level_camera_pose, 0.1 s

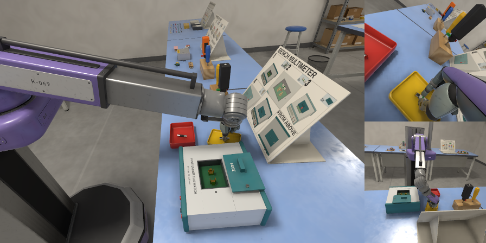R 131 498 534, -1 100 -5, 20 5 98, 0, tips 15 40 121, 16 61 122, 7 34 77, -8 29 70, -17 31 63. Camera 517, -4 61 79, 100 7 0
R533624383499600495520505598000t500500500i500500500m500500500r500500500l500500500

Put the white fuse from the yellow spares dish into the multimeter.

R533623383499600495520505598000t501504499i501497499r500500499l501500501
